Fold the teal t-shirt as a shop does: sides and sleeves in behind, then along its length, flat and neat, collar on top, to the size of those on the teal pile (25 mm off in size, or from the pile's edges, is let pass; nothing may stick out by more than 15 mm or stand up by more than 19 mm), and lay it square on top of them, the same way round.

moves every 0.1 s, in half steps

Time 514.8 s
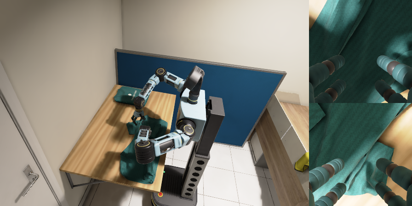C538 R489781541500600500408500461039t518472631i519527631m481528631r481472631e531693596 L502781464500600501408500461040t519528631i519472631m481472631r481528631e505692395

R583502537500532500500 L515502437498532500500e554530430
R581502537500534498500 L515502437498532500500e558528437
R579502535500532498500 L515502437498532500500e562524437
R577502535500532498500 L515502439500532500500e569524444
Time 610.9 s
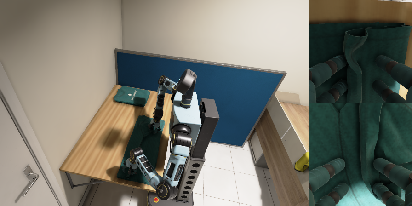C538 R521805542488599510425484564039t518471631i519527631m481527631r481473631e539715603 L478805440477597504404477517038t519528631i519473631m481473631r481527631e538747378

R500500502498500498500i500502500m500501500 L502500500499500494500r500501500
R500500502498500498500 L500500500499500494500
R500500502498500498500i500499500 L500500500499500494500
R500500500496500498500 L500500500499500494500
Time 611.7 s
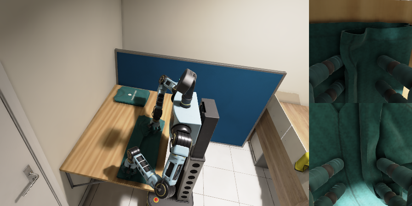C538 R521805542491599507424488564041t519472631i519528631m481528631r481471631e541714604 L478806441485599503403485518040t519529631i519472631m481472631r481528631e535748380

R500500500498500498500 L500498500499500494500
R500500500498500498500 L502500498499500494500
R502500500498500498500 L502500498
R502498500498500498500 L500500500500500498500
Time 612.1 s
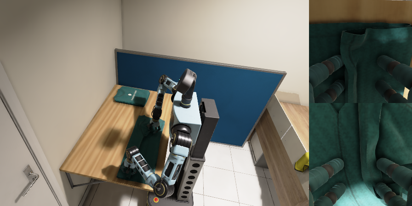C538 R521805542492600506424490564041t519472631i519528631m481528631r481471631e541714604 L478806440489599502402489518040t519529631i519472631m481472631r481528631e534748381

L500500500500500498500
hold
hold
hold
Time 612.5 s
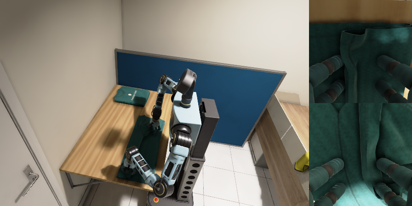C538 R521805542493600506424491564041t519472631i519528631m481528631r481471631e541714604 L478806440490599502402490518040t519529631i519472631m481472631r481528631e533748381

R498500504498500498500 L502500500500500498500
R494500505496500496500 L504500500499500494500
R491500507494500496500 L504500500499500492500
R492500505495500494500 L502500498497500490500
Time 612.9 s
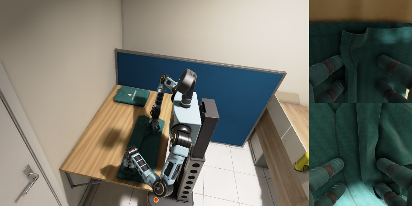C538 R520805543495600504424494564041t519472631i519528631m481528631r481471631e542713604 L478806441493600501402493518040t519529631i519472631m481472631r481528631e533748382

R496502504495500494500 L502500498497500490500
R498502502493500491500 L504500498499500488500
R500502502493500493500 L504502500499500488500
R500502502493500493500 L504502500499500490500
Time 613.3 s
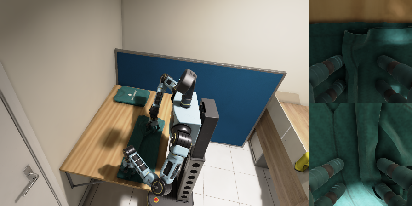C538 R519806544500600500424500565041t519472631i519528631m481528631r481471631e543712605 L479806441500600500402500518040t519529631i519472631m481472631r481528631e531749383

R502502500495500494500 L502502498497500490500
R502502500495500494500 L502500498497500492500
R504502496 L506500499499500494500
R506500495 L510500499
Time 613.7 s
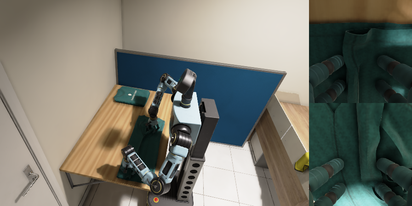C538 R520806544503600497424505564041t519472631i519528631m481528631r481471631e543711605 L479807440505600499402505518040t519529631i519472631m481472631r481528631e529749385

R509500493 L514500497
R511500493 L514500495
R511500491m500501500 L516500495
R511500491 L516500497
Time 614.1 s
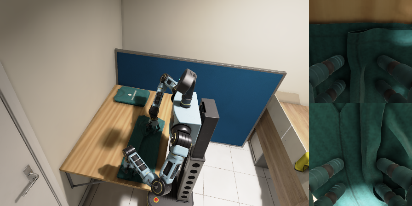C538 R521806542503600497424505564041t519472631i519528631m481528631r481471631e543712605 L482807440505600499402505518040t519529631i519472631m481472631r481528631e530749384

R511498491 L516500497
R513498491 L516500497
R513500491 L516498495
R513500491 L516498497
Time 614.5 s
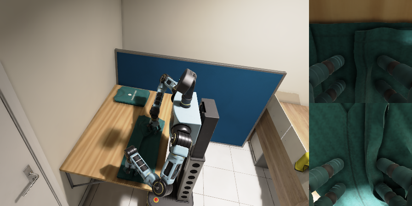C538 R523806541503600497424505564041t519472631i519528631m481529631r481471631e543712605 L484807439505600499402505518040t519529631i519472631m481472631r481528631e532749383

R511500493 L516498495
R511500493 L516500497
R509500493 L516500497
R509498493 L514500497
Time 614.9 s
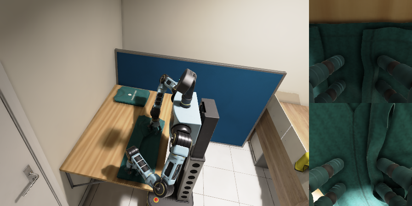C538 R524806540503600497424505564041t519472631i519528631m481529631r481471631e542713605 L487807439505600499402505518040t519529631i519472631m481472631r481528631e533748381

R506498495
hold
hold
R502500498
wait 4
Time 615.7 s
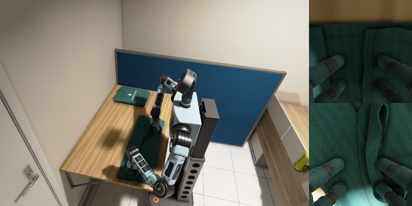C538 R525806539503600497424505564041t519472631i519528631m481529631r481471631e542713604 L487807439505600499402505518040t519529631i519472631m481472631r481528631e534748381

R502498500e492494497 L502498500
R502486500e492482499 L502486500e504490502
R502468500e494466499 L502468498e504474502
R502450500e500454500 L502450498e502458502
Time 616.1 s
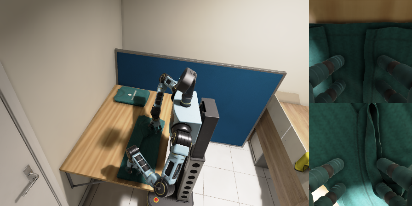C538 R525803539503600497424505564041t519472631i519528631m481529631r481471631e541711604 L487804439505600499402505518040t519529631i519472631m481472631r481528631e534747381

R502440500e504448502 L502440498e500448500
R502438500e504446502 L502438500e498446500
R502444498e500448500 L502444500e498448500
R500458498e494454498 L502458500e500452502
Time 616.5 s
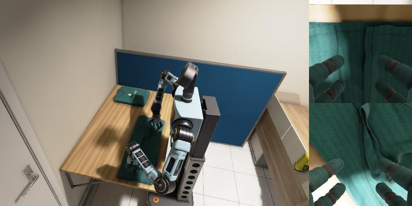C538 R525793539503600497424505565041t519472631i519528631m481529631r481471631e542701605 L488793439505600499402505518040t519529631i519472631m481472631r481528631e534738381

Re492470495 Le502468502
hold
hold
hold
hold
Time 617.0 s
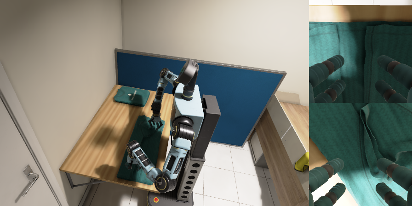C538 R525791539503600497424505564041t519472631i519528631m481529631r481471631e541698604 L488792439505600499402505518040t519529631i519472631m481472631r481528631e534734381

R498500504500498500500t500510500i500490500m500490500r500510500
R493502509500496500500t500512500i500488500m500488500r500512500
R487502513502494500500t500512500i500488500m500488500r500512500
R485502517502492502500t500508500i500492500m500491500r500509500
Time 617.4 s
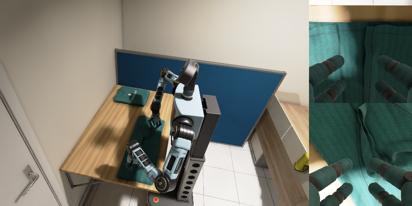C538 R523792541504600497422505563017t519484631i519517631m481517631r481483631e541697604 L488792439505600499402505518040t519529631i519472631m481472631r481528631e534734381

R480504518502490502500t500507497i500488496m500488496r500512496
R478506520502488502500t500504500i500496500m500496500r500504500
R478506522502488502500t500508497i500488495m500488495r500512495
R476506524502486504500t500516493i500476487m500476487r500524487
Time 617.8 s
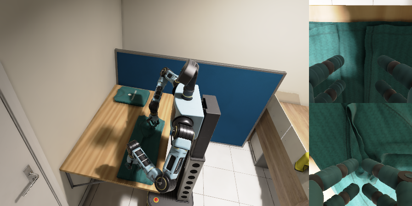C538 R519793544503600498418503557000t519492629i519506628m481507628r481493628e542696605 L488792439505600499402505518040t519529631i519472631m481472631r481528631e534734381

R478504524502488504500t500502500i500496499m500496499r500504499
R478504522502488502500t500502499i500495498m500494498r500506498
R478504522502488502500t500496502i500505503m500504502r500496502
R480504518502490502500t500496502i500507503m500505503r500494503
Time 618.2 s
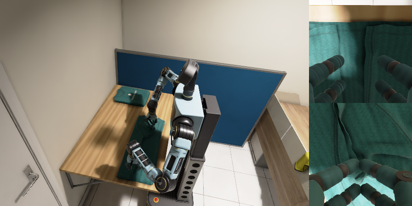C538 R515794548501600499414501551000t519491630i519507629m481508629r481493629e542696605 L488792439505600499402505518040t519529631i519472631m481472631r481528631e534734381

R483504517502492502500i500506503
R487504513502494502500
Rt500500501r500499500
R498500504
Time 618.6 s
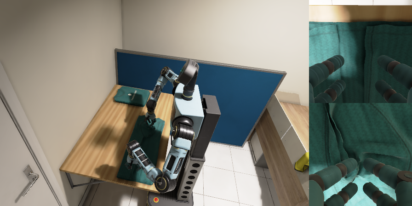C538 R513794551500600500412500548007t519488631i519511631m481511631r481488631e542695605 L488792439505600499402505518040t519529631i519472631m481472631r481528631e534734381

R500498500500498500500t500501500
hold
hold
hold
R498504498500498500500
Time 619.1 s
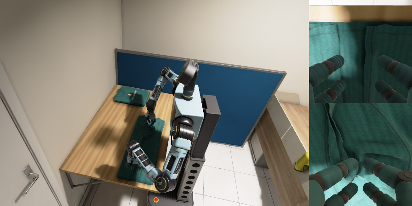C538 R513794551501600500412500547006t519489631i519511631m481511631r481489631e542695605 L488792439505600499402505518040t519529631i519472631m481472631r481528631e534734381

R494508496500494500500
R491512493500492500500
R489514491500490500500
R489518491500490502500
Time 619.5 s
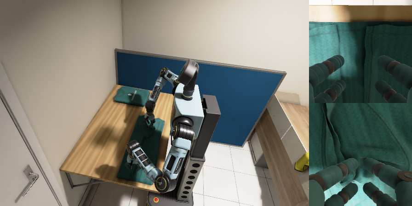C538 R511797550501600500410501543006t519489631i519511631m481511631r481489631e540696604 L488792439505600499402505518040t519529631i519472631m481472631r481528631e534734381

R489522493500488502500
R490524495500488500500
R492526495500488500500
R494526496500490500500
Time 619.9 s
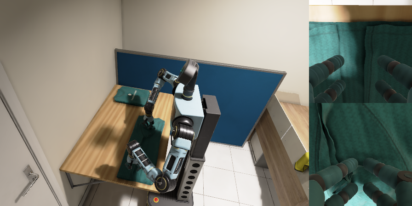C538 R509801549501600500407500537006t519489631i519511631m481511631r481489631e536698602 L488792439505600499402505518040t519529631i519472631m481472631r481528631e534734381

R496528498500490500500
R498528498500492500500e479508488
R500524500500492502500
R504516498
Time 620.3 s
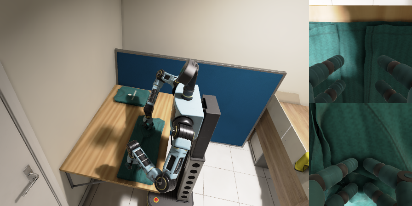C538 R508806548500600500405500532006t519489631i519511631m481511631r481489631e533700600 L488792439505600499402505518040t519529631i519472631m481472631r481528631e534734381

R512508499
R518502496
R520498496
R520498496
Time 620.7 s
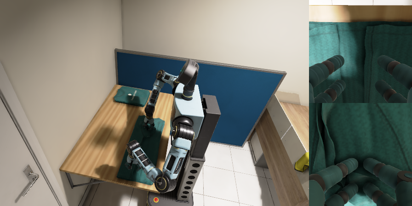C538 R511806548500600500405500531006t519489631i519511631m481511631r481489631e534701600 L488792439505600499402505518040t519529631i519472631m481472631r481528631e534733381

R520498496
R522500496
R522500496
R524500496
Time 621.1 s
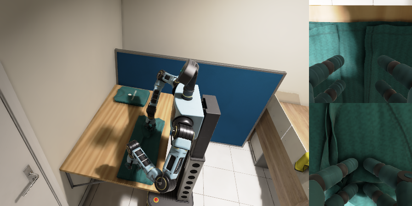C538 R514806547500600500405500531006t519489631i519511631m481511631r481489631e535701601 L488792439505600499402505518040t519529631i519472631m481472631r481528631e534734381

R523498494
R523498494
R522500496
R522500496
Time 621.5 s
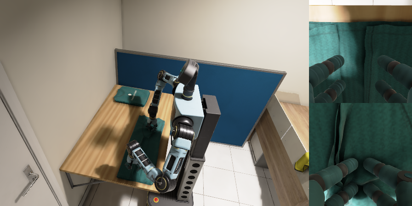C538 R518806547500600500405500531006t519489631i519511631m481511632r481489631e536701601 L488792439505600499402505518040t519529631i519472631m481472631r481528631e534734381

R522500496
R520500496e512506503
R518500498e516508503
hold
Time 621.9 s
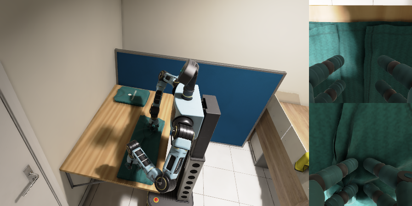C538 R521806546500600500405500531006t519489631i519511631m481512632r481489631e538702602 L488792439505600499402505518040t519529631i519472631m481472631r481528631e534733381

R506498499
hold
hold
hold
R502500498500500498500t500488500i500511500m500511500r500489501
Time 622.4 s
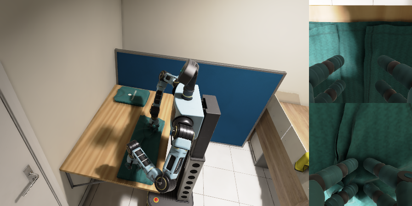C538 R521806546500600500405500531007t519489631i519512631m481512632r481488631e539703602 L488792439505600499402505518040t519529631i519472631m481472631r481528631e534733381

Rt500476500i500523500m500523500r500477501
Rt500473500i500527500m500527499r500473500
R502498500498500498500t500479499m500520499r500479499
Rt500486498r500489499
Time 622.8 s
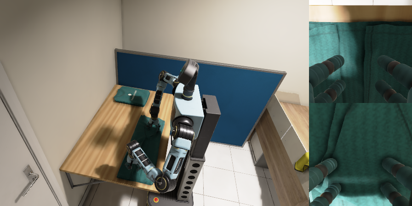C538 R521806546501600500405501531061t519461631i519537632m481537631r481463631e539703602 L488792439505600499402505518040t519529631i519472631m481472631r481528631e534733381

R504500500498500496500t500491499
R506500499t500499500
R506500497t500503501
R506498497500500498500t500503501i500498500m500498500r500502500
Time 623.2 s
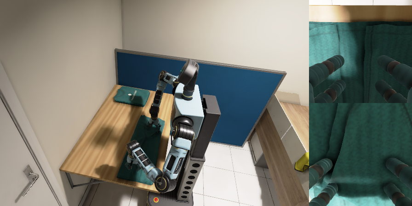C538 R522806546503600499405503531066t519458631i519540631m481540631r481461631e539702602 L488792439505600499402505518040t519529631i519472631m481472631r481528631e534733381

R508498497t500505501i500492500m500492500r500508500
R508498497500500498500t500508500i500487499m500486499r500513499
R508500497m500489499
R508500499t500506499m500493499
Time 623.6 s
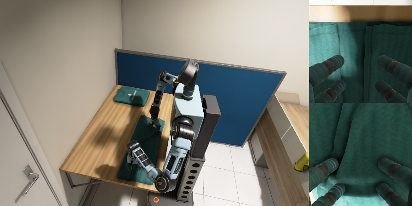C538 R523806545504600499405504531048t519465631i519529631m481528630r481472630e539703602 L488792439505600499402505518040t519529631i519472631m481472631r481528631e534733381

R508500499t500505500i500495500m500496500r500504500
R508498499i500497500
R508498497
R508498497t500502500r500501500
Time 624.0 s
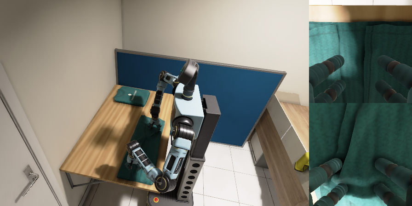C538 R524806545504600499405504531041t519469631i519526631m481526630r481474630e539703602 L488792439505600499402505518040t519529631i519472631m481472631r481528631e534733381

Rm500499500
R508500499
R508500499
R508500497
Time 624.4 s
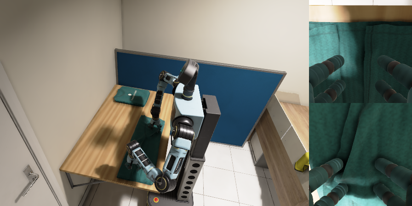C538 R525806545504600499405504531039t519471631i519526631m481525630r481475630e540703602 L488792439505600499402505518040t519529631i519472631m481472631r481528631e534733381

R508498497
R508498497
R508498497
hold
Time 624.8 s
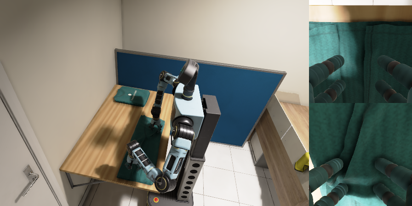C538 R526806544504600499405504531039t519471631i519526631m481525630r481475630e540703602 L488792439505600499402505518040t519529631i519472631m481472631r481528631e534733381

R506500499
R504500498
hold
hold
R498500500
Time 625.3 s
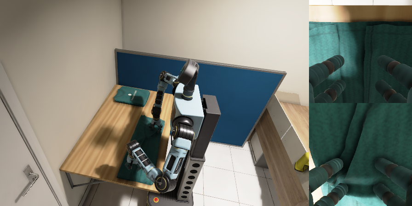C538 R527806544504600499405504531039t519471631i519526631m481525630r481475630e540703602 L488792439505600499402505518040t519529631i519472631m481472631r481528631e534733381

R496500502
R492498503
R492498503
R490498503
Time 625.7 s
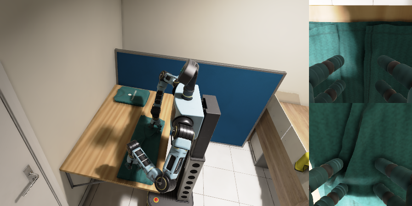C538 R525806545504600499405504531039t519471631i519526631m481525630r481475630e540703602 L488792439505600499402505518040t519529631i519472631m481472631r481528631e534733381

R490500503
R490500503
R490500505
R490500503
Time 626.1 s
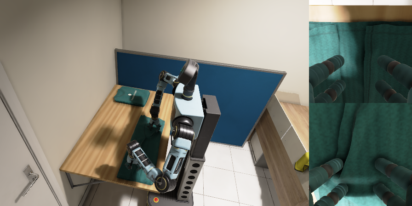C538 R523806546504600499405504531039t519471631i519526631m481525630r481475630e539703602 L488792439505600499402505518040t519529631i519472631m481472631r481528631e534733381

R492500503
hold
hold
R500498500
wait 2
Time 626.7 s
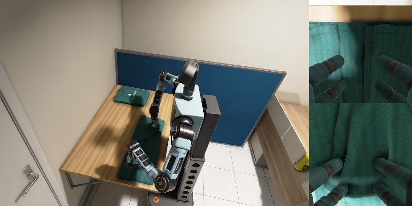C538 R522806546504600499405504531039t519471631i519526631m481525630r481475630e539702602 L488792439505600499402505518040t519529631i519472631m481472631r481528631e534733381

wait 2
R502488500m500501500
R502476498t500499500i500503501m500503501r500497501
R502466498t500497500i500506501m500506501r500494501
R500462498500498500500t500496500i500507500m500507500r500493500
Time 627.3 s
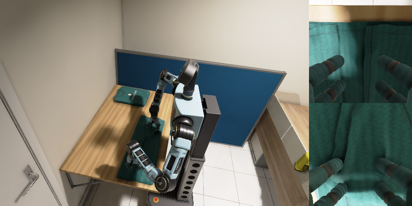C538 R522803546504600499405504531042t519470631i519528631m481527631r481473631e540701603 L488792439505600499402505518040t519529631i519472631m481472631r481528631e534733381

R496460498500496502500m500506500r500494500
R492460495502494504500t500499500
R487462491502492504500
R481464488502492504500
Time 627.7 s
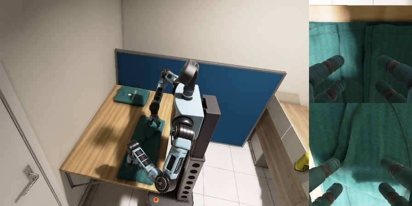C538 R521796545502600500404502528050t519467631i519533631m481533631r481467631e542698604 L488792439505600499402505518040t519529631i519472631m481472631r481528631e534733381

R477468486502494504500
R479472488502494504500
R485482491
hold
